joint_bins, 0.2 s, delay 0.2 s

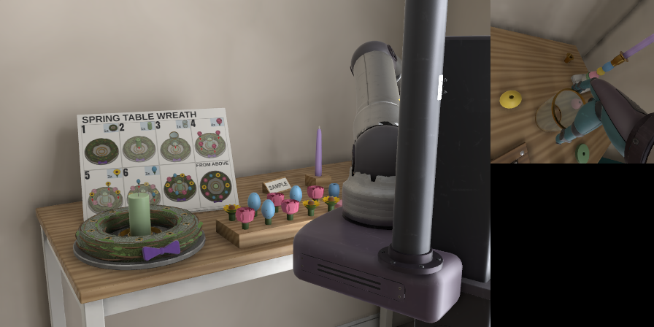R joints 58 65 -33 42 40 43 -15, 347 -709 934, 0 0 -100, 36 -93 0, 96, tips 15 -12 123, 24 106 124, 6 106 125, -10 41 66, -22 39 60. Torso joints 647. Base. Camera -348 844 1273, 64 -74 -23, -76 -65 -1

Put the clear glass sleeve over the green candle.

128 128 128 128 128 128 128 253 128 137 129 127 124 129 128 124 128 128 128 128 128 128 128 128 128 128 128
